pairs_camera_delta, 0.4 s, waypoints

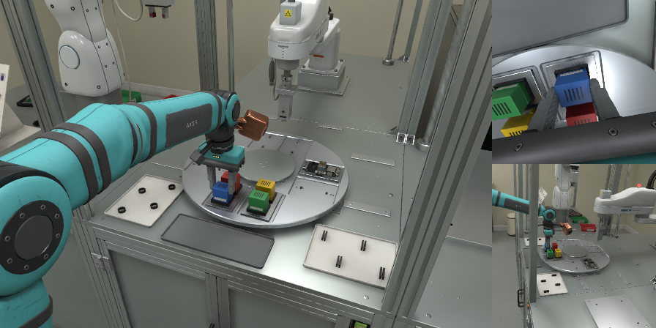R -62 59 955, 0 84 54, -93 -20 31, 43. Base. Camera 647, 0 -84 -54

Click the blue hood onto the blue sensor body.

position x=+1 y=+0 z=+2 rotation rx=-0.1 ry=+0.0 rz=+0.1 grip=+15 | base forward=+0 left=+0 turn_left=+0.0
